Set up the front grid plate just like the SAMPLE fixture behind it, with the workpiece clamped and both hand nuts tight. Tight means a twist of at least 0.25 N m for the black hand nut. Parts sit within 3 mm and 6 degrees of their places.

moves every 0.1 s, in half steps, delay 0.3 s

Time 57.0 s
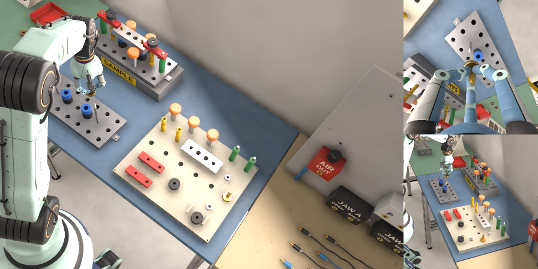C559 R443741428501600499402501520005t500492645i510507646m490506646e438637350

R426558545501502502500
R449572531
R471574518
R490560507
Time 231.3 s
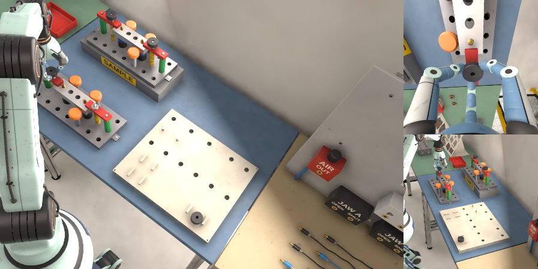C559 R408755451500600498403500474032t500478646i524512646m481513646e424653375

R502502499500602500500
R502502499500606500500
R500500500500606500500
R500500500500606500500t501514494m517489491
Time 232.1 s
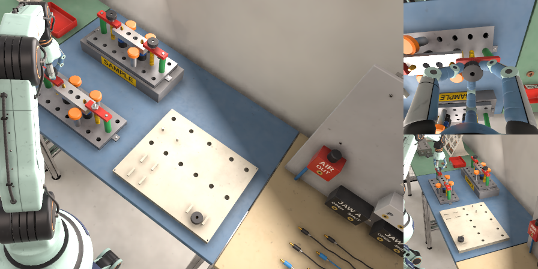C559 R408755449498600499475500597032t500478646i524512646m481512646e425652374

R498502501502604499500t501515493i475491488
R498500501502604499500
R498502501500604500500
R501502502500604500500
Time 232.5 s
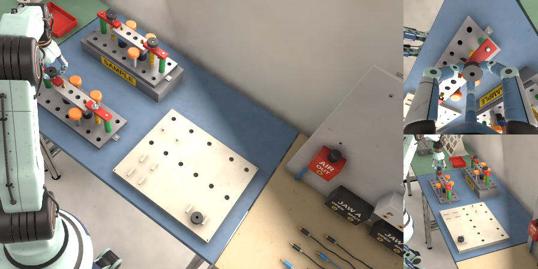C559 R407755449498600501551500586031t500477646i523512646m480511646e425651373

R501500502500606500500t501515494
R500502503500604500500
R500502503500606500500
R501500502500604500500
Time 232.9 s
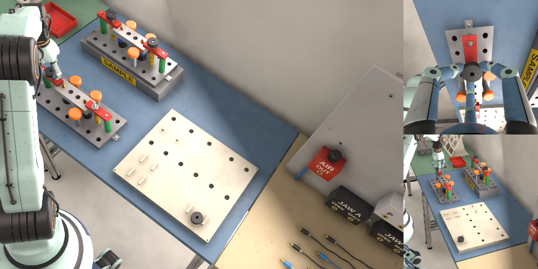C559 R407755449499600502597500525031t500477646i522512646m480511646e424651373

R501502502500604500500
R501502502500604500500t501515493i478489488m519492491
R501500502499586498500
R501500502499562498500
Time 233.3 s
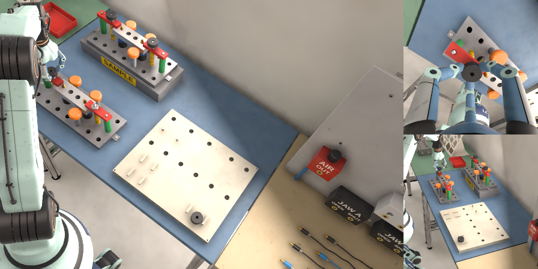C559 R407755450500600502586501449031t500477646i522513646m479511646e424651373

R501500502502534499500
hold
R500500500500502500500
hold
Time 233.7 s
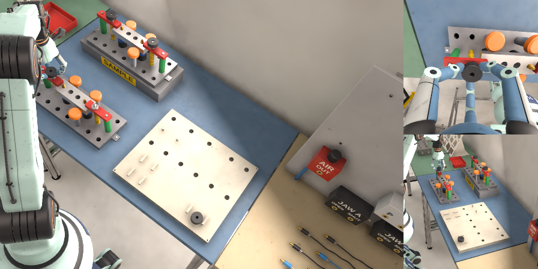C559 R407755450501600501545500410031t500478646i522513646m479511646e424652374

Rt501511496i484491493m515494494
Rt500504499i494497498m505498498
Rt500499500i501500500m499500500
Rt500497500i502502500m497501500
R500502500t500495500i504502500m496502500
Rt500492500i505503500m495504500
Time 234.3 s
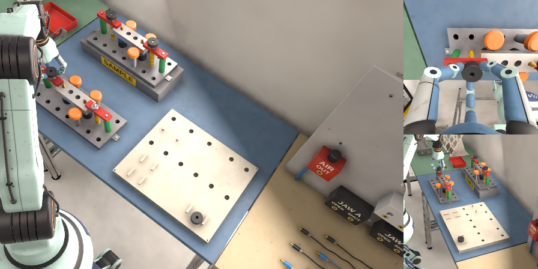C559 R407755450501600501543500410033t500477647i522513646m478512646e424652374

Rt500494500i503502500m497503500
Ri501500500
R500500500500494500500
R500500500500468500500
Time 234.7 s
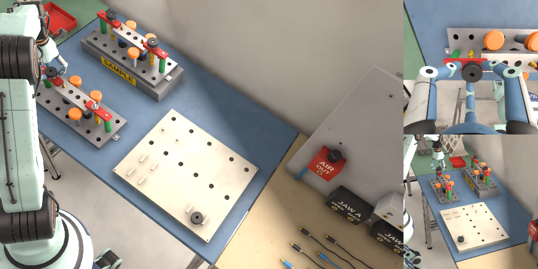C559 R407756450502600501543500410045t500470647i527516646m473514646e424652374

R500500500499438498500
R500500500497412500500
R500500500497398500500
R502500499497390500500
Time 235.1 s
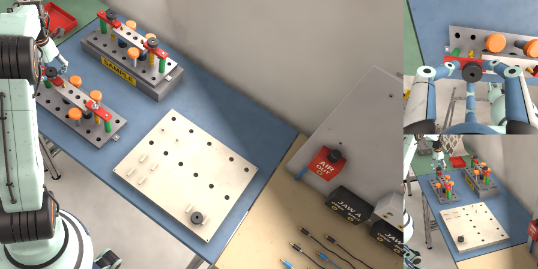C559 R407756450502600501557500418047t500468647i527516646m473515646e424652374

R502500499498390501500
R500500500498392501500
R500500500499392498500
R500500500499390498500
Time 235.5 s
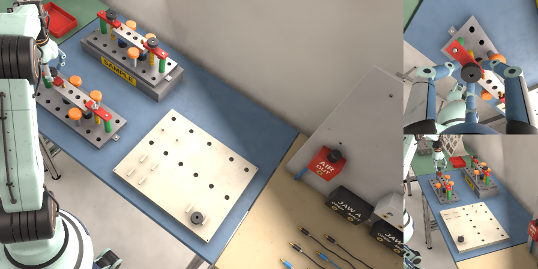C559 R407756450502600500598499482047t500468647i527516646m473515646e423652374

R500500500498390501500
R501500502498392501500
R501500502499392498500
R500500500499388498500
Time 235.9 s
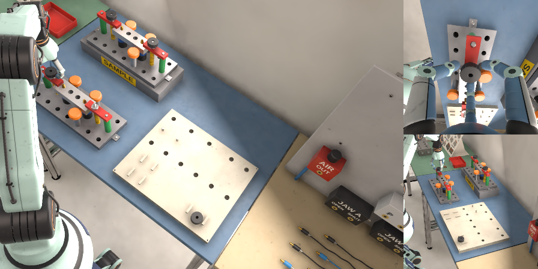C559 R407756450501600501580499560047t500468647i527516646m473515646e424652374

R499500498497390500500
R502500499497392500500
R502502499498392501500
R500500500498390501500
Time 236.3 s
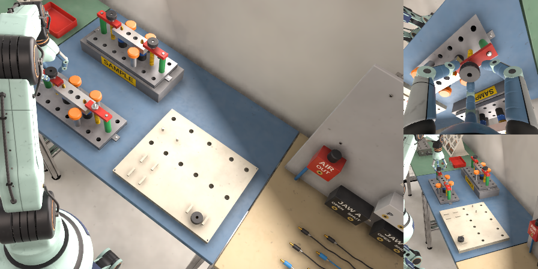C559 R407756450501600501510499599047t500468647i527516646m473515646e424652374

R500500500500390500500
R500500500500390500500
R500500500499392498500
R501500502499390498500
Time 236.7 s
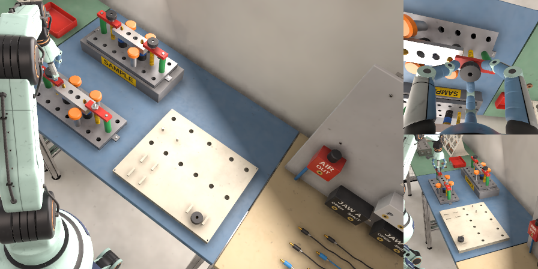C559 R407756450500600500434500575047t500468647i527516646m473515646e424652374

R500500500500392500500
R502500499498390501500
R502500499500388500500
R500500500500390500500
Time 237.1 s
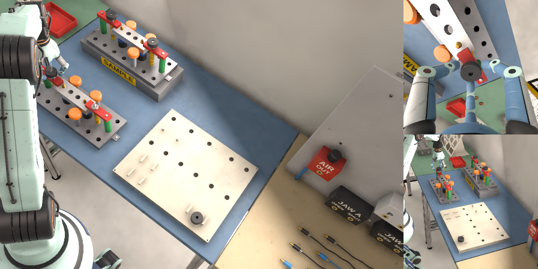C559 R407756450501600500400501502047t500468647i527516646m473515646e424652374

R500500500500390500500
R500500500500390500500
R500500500500392500500
R500500500500412500500
